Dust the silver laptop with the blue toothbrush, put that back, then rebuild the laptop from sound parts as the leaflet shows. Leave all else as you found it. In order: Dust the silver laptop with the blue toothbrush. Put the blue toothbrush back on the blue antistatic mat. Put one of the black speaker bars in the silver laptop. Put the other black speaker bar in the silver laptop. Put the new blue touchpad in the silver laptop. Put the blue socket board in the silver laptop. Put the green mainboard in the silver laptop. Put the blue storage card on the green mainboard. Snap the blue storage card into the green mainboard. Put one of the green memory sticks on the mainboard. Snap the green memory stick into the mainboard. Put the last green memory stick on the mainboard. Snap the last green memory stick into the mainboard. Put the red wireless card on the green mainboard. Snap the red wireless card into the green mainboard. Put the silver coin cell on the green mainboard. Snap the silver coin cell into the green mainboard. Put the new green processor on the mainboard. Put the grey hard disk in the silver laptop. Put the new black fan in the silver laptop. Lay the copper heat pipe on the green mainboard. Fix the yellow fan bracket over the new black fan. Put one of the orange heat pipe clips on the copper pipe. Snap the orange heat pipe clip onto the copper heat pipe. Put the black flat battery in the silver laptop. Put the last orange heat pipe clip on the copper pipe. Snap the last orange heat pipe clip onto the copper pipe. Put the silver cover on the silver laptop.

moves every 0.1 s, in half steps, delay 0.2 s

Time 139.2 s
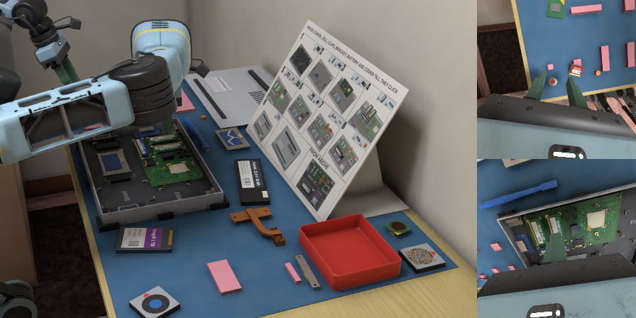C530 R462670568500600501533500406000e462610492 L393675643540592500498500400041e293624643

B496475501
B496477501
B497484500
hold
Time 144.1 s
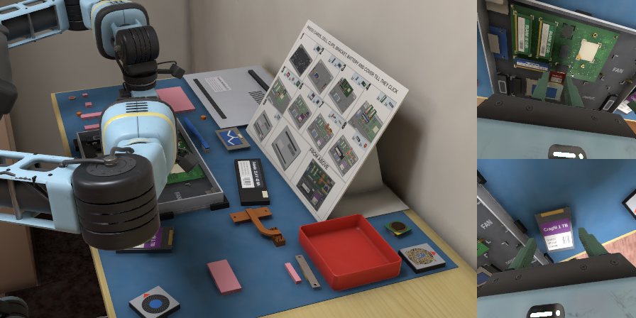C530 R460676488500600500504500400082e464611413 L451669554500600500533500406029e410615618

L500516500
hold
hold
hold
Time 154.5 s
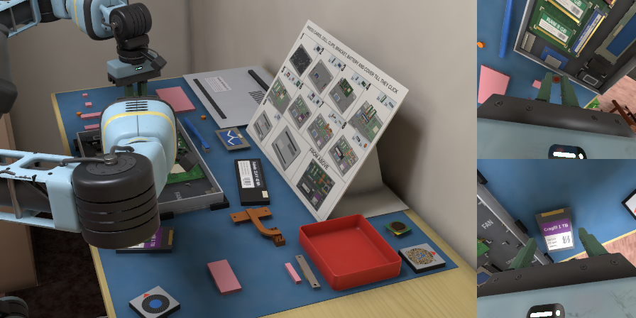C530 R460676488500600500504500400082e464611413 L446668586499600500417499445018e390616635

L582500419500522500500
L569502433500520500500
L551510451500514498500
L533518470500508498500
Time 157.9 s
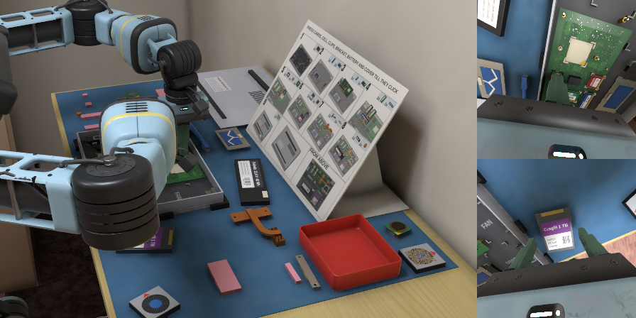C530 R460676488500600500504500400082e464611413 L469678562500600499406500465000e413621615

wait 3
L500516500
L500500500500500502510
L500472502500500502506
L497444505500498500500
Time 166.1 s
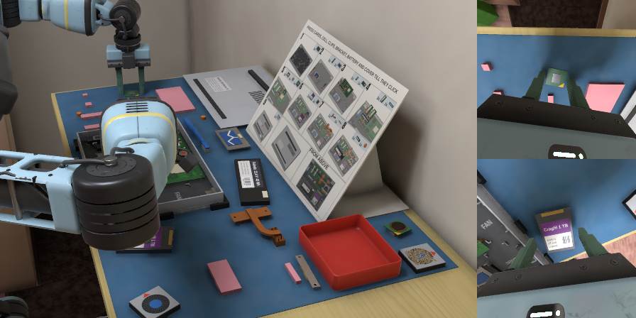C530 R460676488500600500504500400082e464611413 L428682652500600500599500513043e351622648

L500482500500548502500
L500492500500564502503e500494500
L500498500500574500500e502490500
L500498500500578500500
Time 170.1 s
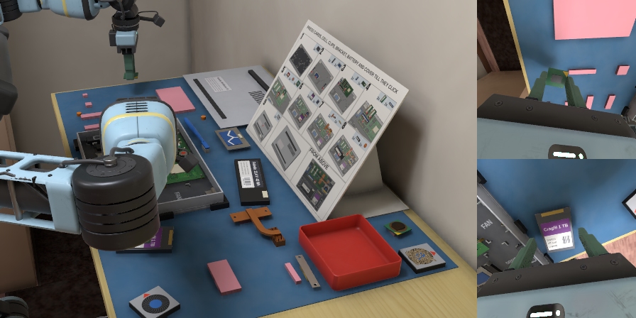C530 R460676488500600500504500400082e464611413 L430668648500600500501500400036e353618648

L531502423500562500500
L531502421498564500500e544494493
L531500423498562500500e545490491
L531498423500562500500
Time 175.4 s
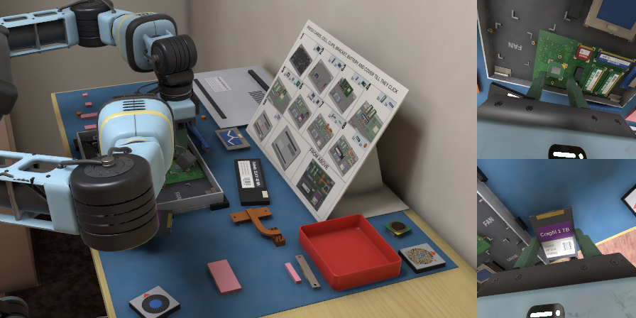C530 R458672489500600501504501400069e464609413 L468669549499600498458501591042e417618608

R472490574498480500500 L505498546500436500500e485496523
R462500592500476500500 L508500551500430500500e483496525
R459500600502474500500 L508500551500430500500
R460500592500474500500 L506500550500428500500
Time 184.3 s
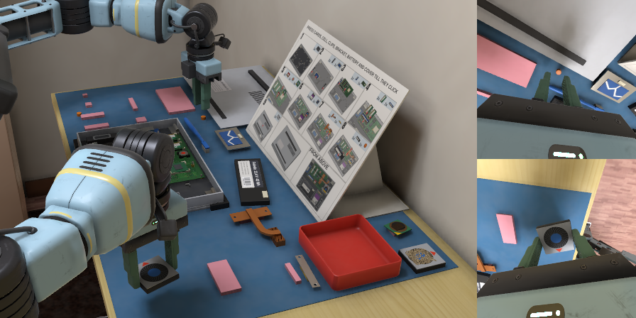C530 R468669449500600500419500442059e439615380 L478675615500600500558500418024e401618627

R502500586502560500500e563472568
R502500588502562500500
R502500588502564500500
R502500586502564500500
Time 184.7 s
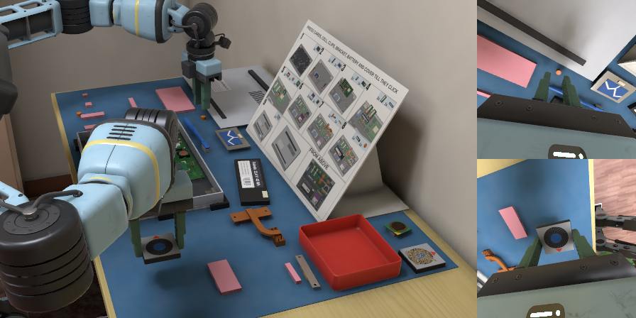C530 R468669464500600500403500475059e449611390 L478675615500600500558500418024e401618627

R502500586500564500500
R502500588500564498500e541480586
R502500588502562498500e533480585
R502500586502562500500e527482583
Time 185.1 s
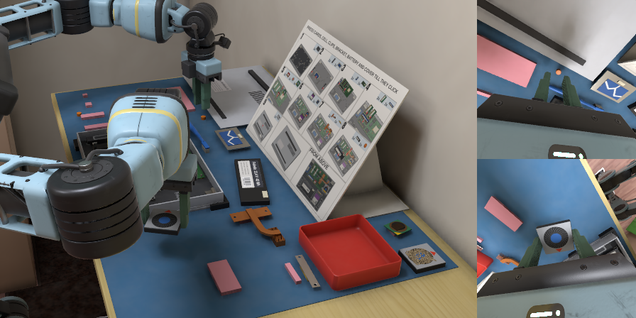C530 R469669483500600500402500522059e461607407 L478675615500600500558500418024e401618627

R502500586502564500500e524492589
R504498587500562500500e519490586
R502500586500562500500
R502500580500558500500
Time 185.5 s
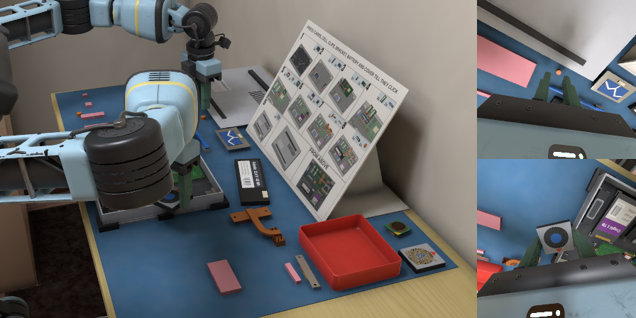C530 R470669504500600500427500568059e468603431 L478675615500600500558500418024e401619627

R500502567502550500500
R502510549502536500500
R501518533500524500500
R501526515500512498500
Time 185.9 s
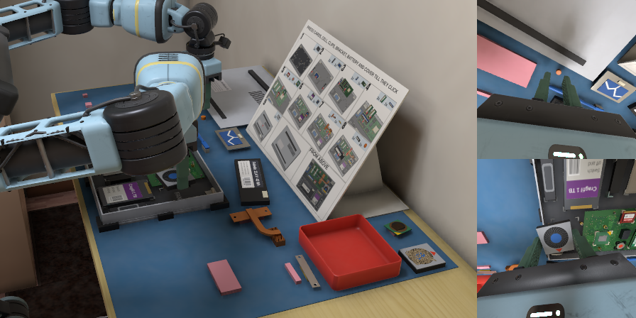C530 R471669520500600500459500591059e470603445 L478675615500600500558500418024e401619627

R501528504
R500518500
hold
R500500500
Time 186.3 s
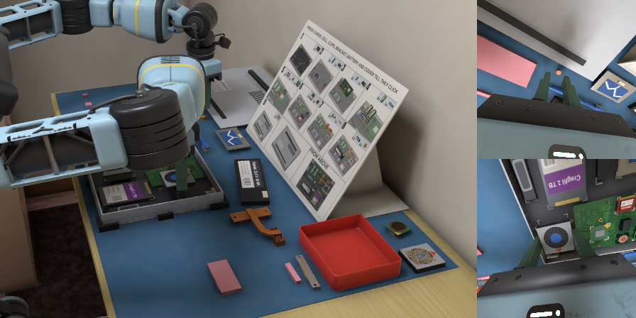C530 R471674523500600500466500594059e470605448 L478675615500600500558500418024e401619627

hold
R500502500
R500508498498500502500
R501518496
R500526498
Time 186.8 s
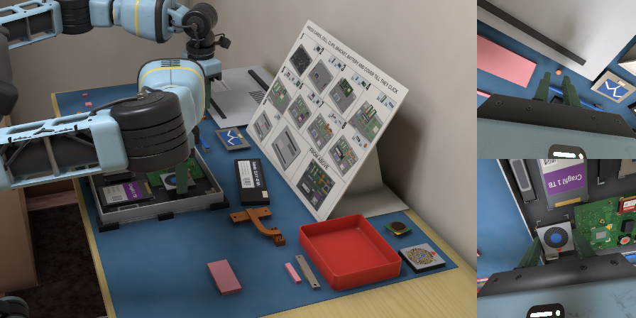C530 R471675523500600499466500594059e470606448 L478675615500600500558500418024e401619627

R500528500
R500522500500502500500
R500512500
R500506500
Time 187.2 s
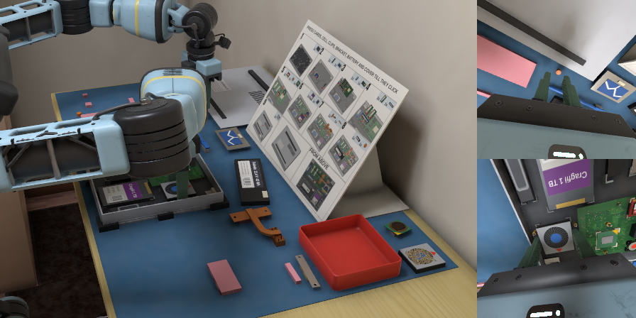C530 R471681522500600499467501594059e471609449 L478675615500600500558500418024e401619627

R500502500
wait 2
R500500500500500500510
R500500500500500500506
hold
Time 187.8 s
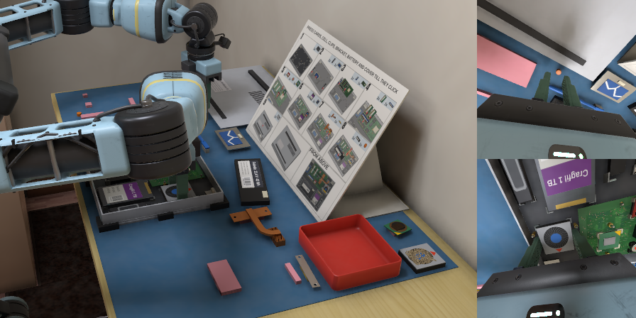C530 R471682522500600499467501594059e471609449 L478675615500600500558500418024e401619627

hold
R500494500
R500482500
R502464498500498500500
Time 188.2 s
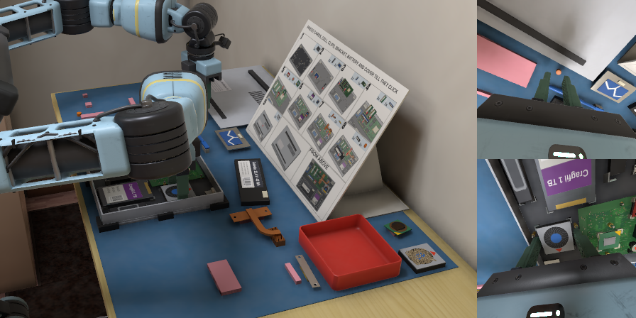C530 R471681522500600499467501594065e471609449 L478675615500600500558500418024e401619627

R502444498500496500500e493464494
R507446495500490500497e493466492
R519464490498480500500
R532484482500466500493
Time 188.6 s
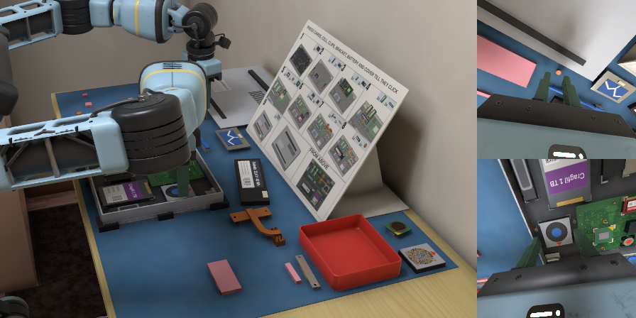C530 R472672522500600499465501594065e470603447 L478675615500600500558500418024e401619627

R544496475500450500500
R551500470500442500494
R554500468500438500500
R556500467500436500493
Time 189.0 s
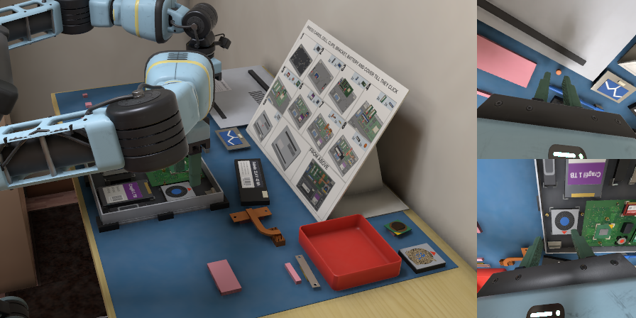C530 R479669518500600499439501579050e470604442 L478675615500600500558500418024e401618627

R556500467500434500500
R556500467500434500494
R556500467500434500500
R558500467500434500494e499506485
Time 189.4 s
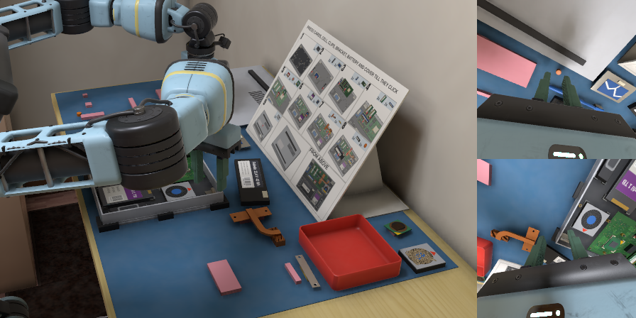C530 R491669511500600499409501543037e470608437 L478675615500600500558500418024e401618627

R558500467502434500500e499504485
R553500470502438500495
R547500473500446500500
R536506477500456500500
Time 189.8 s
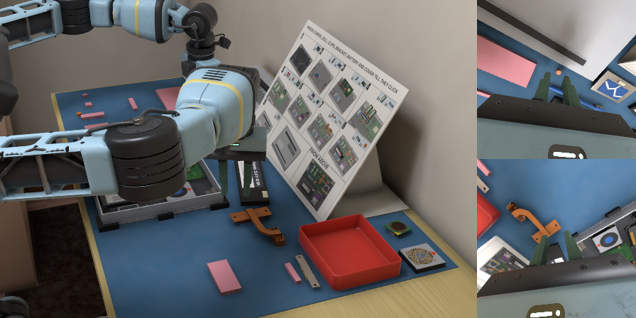C530 R502669504500600500400500501031e470609435 L478675615500600500558500418024e401619627

R526512485500470500500
R514520491500482500500
R505524497
R500522500
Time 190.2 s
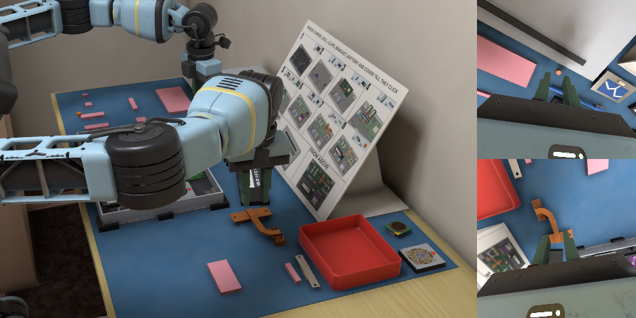C530 R510671499499600500405499468026e470612434 L478675615500600500558500418024e401618627

hold
hold
hold
hold
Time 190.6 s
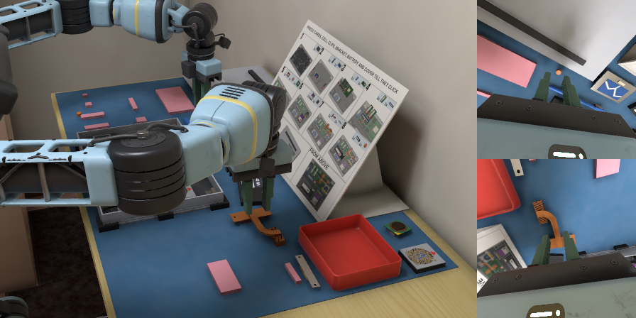C530 R510674499499600500406499466026e470613434 L478675615500600500558500418024e401618627

R502508498500500498500
R503518496
R501530496
R500536498500502500500
R500532500
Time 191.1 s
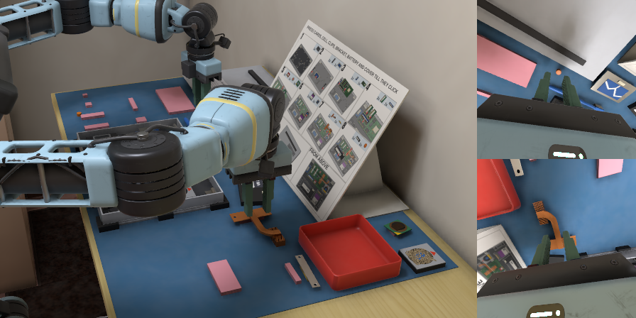C530 R510677498500600500406500466026e471615433 L478675615500600500558500418024e401618627

R500518500500500500474
R500508500
hold
hold
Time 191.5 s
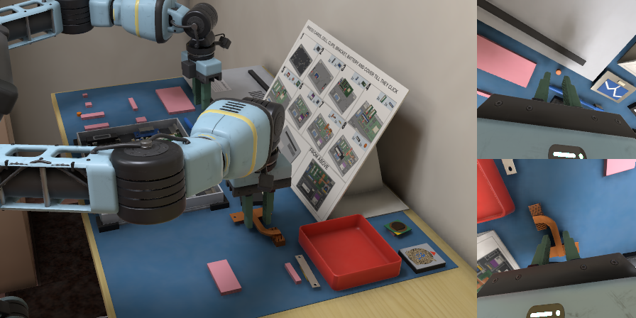C530 R510682498500600500406500467017e471617433 L478675615500600500558500418024e401618627

R500498500
R500488500
R500474500
R500450500
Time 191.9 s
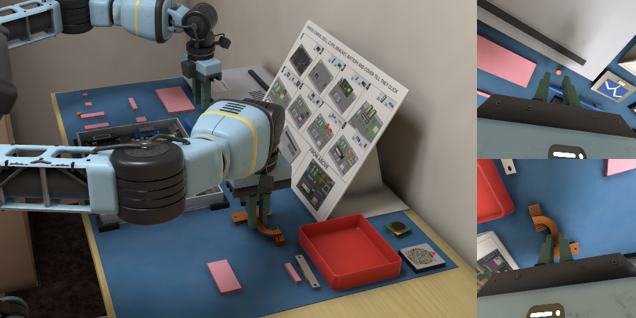C530 R510682498500600500406500467011e471617433 L478675615500600500558500418024e401618627

R498432502
R489436512e497464504
R477456524
R456478544
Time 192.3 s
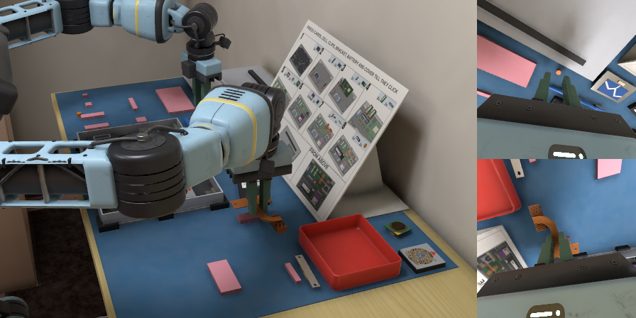C530 R510671499501600500406501467011e470611433 L478675615500600500558500418024e401618627

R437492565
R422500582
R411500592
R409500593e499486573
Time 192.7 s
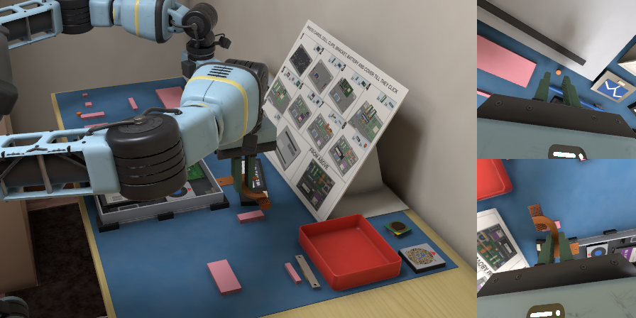C530 R502667507500600500406500467011e470609438 L478675615500600500558500418024e401618627

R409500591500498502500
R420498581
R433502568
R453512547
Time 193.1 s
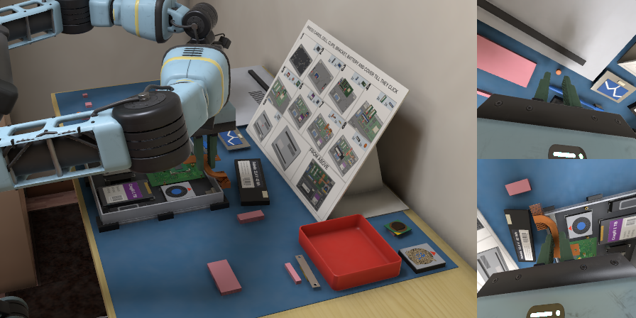C530 R483667527500600500406500466013e470606452 L478675615500600500558500418024e401618627

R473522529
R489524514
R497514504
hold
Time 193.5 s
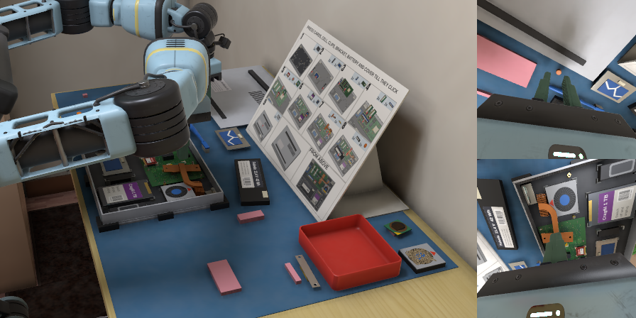C530 R472669539500600499406500466000e469607463 L478675615500600500558500418024e401618627

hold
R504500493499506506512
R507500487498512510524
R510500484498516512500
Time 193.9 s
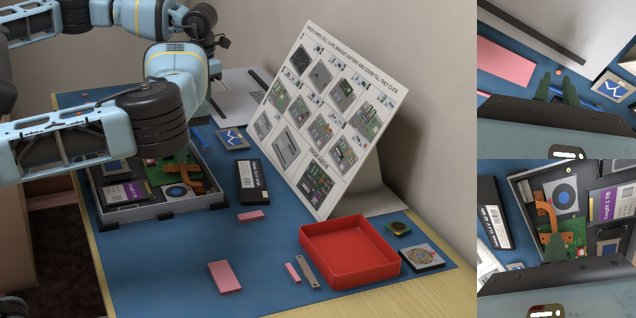C530 R472671539499600500406499466000e469609463 L478675615500600500558500418024e401618627

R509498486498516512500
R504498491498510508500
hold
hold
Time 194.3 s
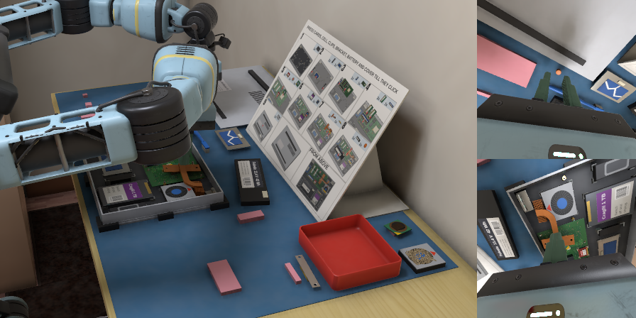C530 R474671536491600499403491477000e470610461 L478675615500600500558500418024e401618627

hold
hold
hold
R502510500
R502518500500498498500
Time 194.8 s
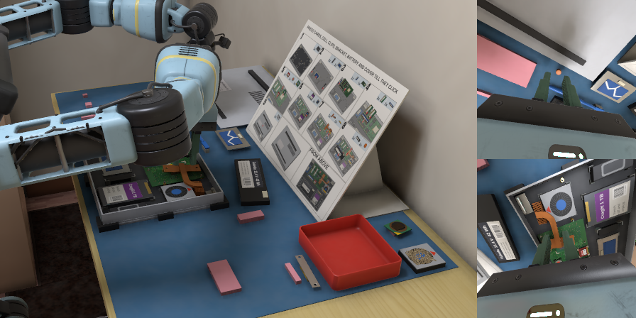C530 R474671536491600498403490477024e470610461 L478675615500600500558500418024e401618627

R500530498
R500536500500500498500
R500530500
R498518500
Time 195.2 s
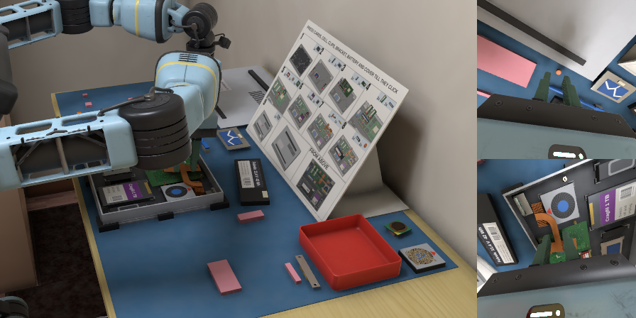C530 R474676535492600498403491477024e470613461 L478675615500600500558500418024e401618627

R498508500
hold
hold
R500500500500500500476
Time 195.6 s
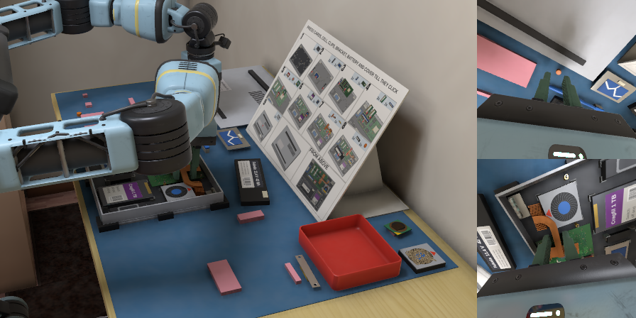C530 R474679535492600498403492477024e470614461 L478675615500600500558500418024e401618627

hold
hold
hold
R500498500
R500488500
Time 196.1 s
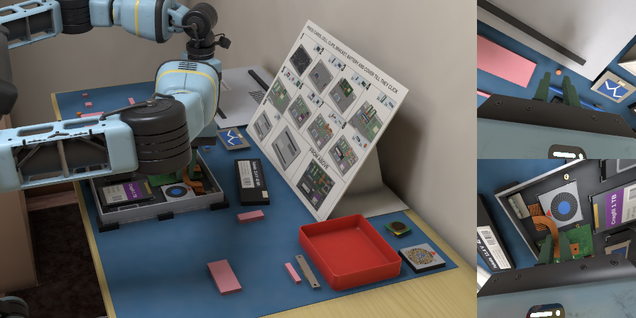C530 R474679535492600498403492477011e470614461 L478675615500600500558500418024e401618627

R500474500
R500458502500498498500
R499452506501494496500
R495468513502488492500
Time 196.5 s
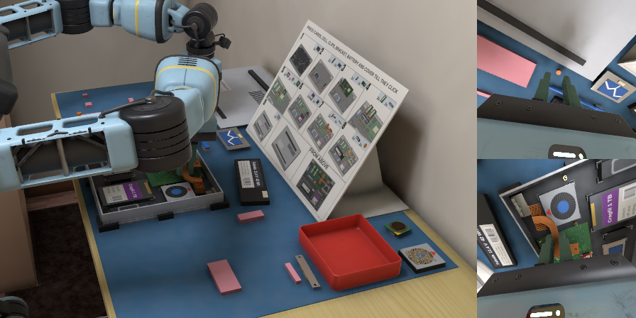C530 R474674535492600499403492476011e470612460 L478675615500600500558500418024e401618627

R490492518502484488500
R492512517502486490500
R496520509501492494500
hold
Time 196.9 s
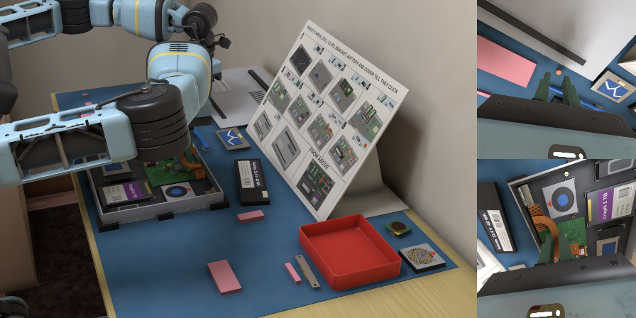C530 R472671539499600500406499467011e469609463 L478675615500600500558500418024e401618627

R500504500
R500500500
hold
R500502500
R500508500502502498500
R500518500
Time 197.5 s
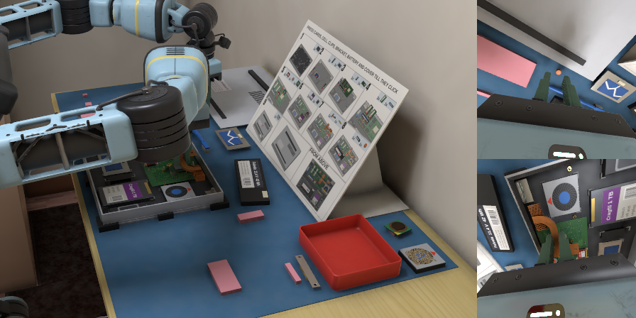C530 R472673539500600500406500466011e469610463 L478675615500600500558500418024e401618627

R502526500502502498500
R502530500
R500524500
R500514500
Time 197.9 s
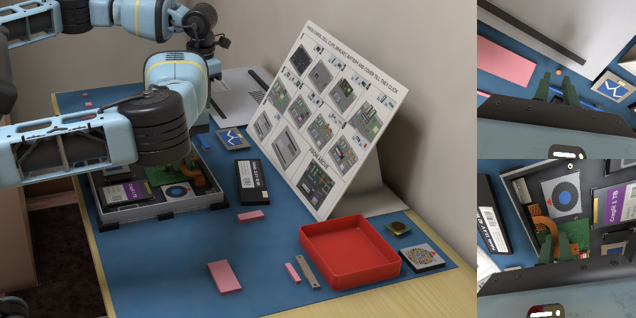C530 R472677539501600501406501467011e470613463 L478675615500600500558500418024e401618627

hold
hold
R500502500500500500510
R500502500500500500506
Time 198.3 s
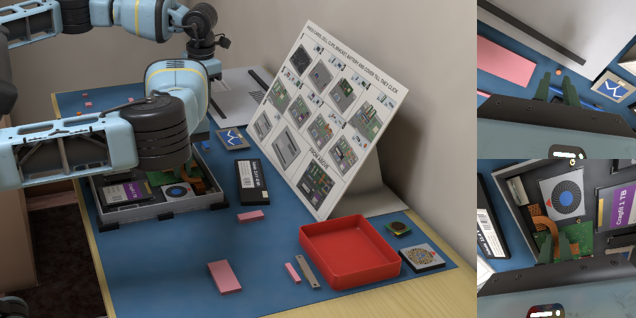C530 R472680539501600501406502467011e470614463 L478675615500600500558500418024e401618627

hold
hold
R500496500
R500486500e498482500
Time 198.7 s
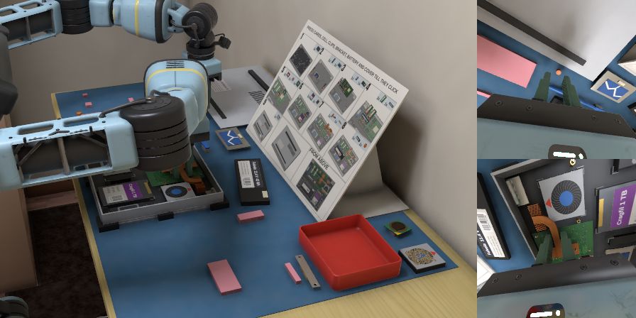C530 R472680539501600501406502467017e470614463 L478675615500600500558500418024e401618627

R500472500e498480500
R503456496502502498500e499476494
R509450488504508499508
R520462472511518496500
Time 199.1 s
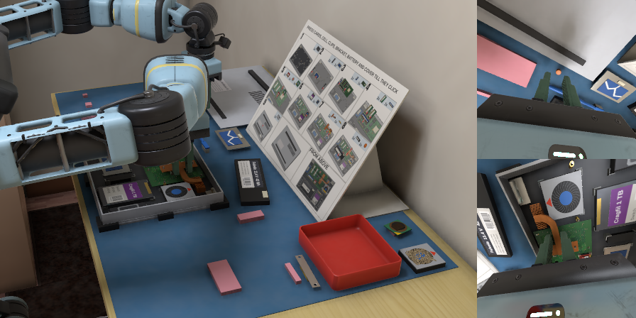C530 R472676539501600501406502467017e470610462 L478675615500600500558500418024e401619627

R533482458516526491513
R545496442523534488500
R555500432528542485509
R559500424530546486500
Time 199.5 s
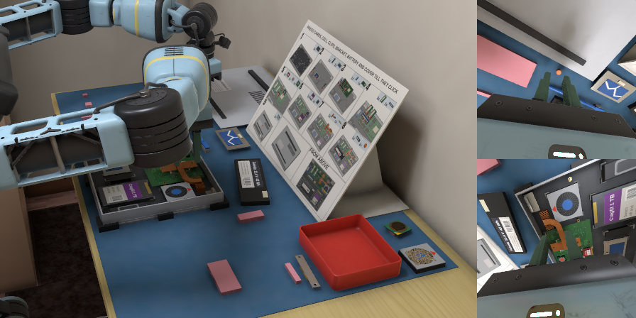C530 R478669532507599510402509482034e471608447 L478675615500600500558500418024e401619627

R559500422530546486510e485510387
R559500422532546486500e478512391
R559498422532548484509
R559498422530546484500
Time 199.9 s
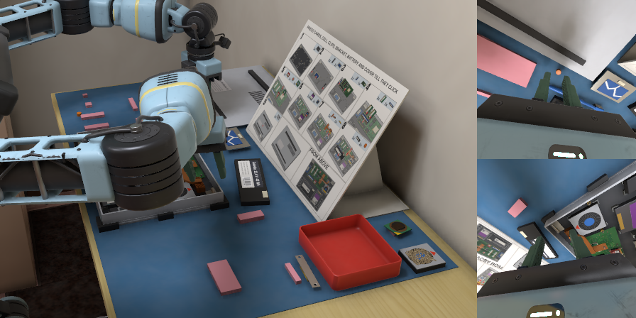C530 R490669516524593526404520519053e468610423 L478675615500600500558500418024e401618627

R560498421530546486510
R562496419530546486500
R560496419530546486509e458524428
R560496417530548484500e457524434
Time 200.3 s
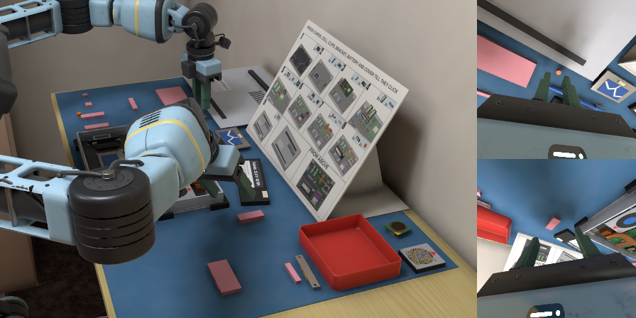C530 R502669499545583534419521555072e460616403 L478675615500600500558500418024e401618627

R560496417530546484510e459526444
R558498416532546484500e461522453
R556498420530544486505
R548498428525538487500
